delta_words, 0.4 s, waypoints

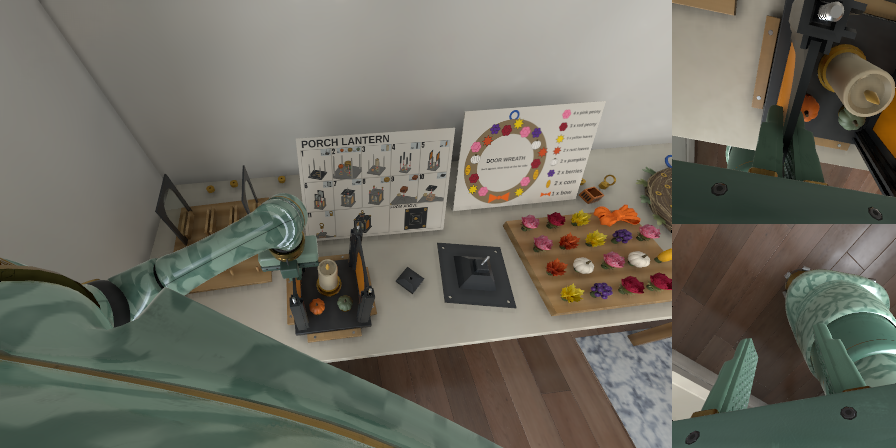R 325 594 -109, 1 100 1, -51 1 -86, 48. L -92 599 279, 0 100 0, 99 0 11, 4. Base. Head 24 55. Camera 754, 0 82 57, 100 0 0

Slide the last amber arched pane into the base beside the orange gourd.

L right 0 tipaway 0 open 14 B500500500 E500499
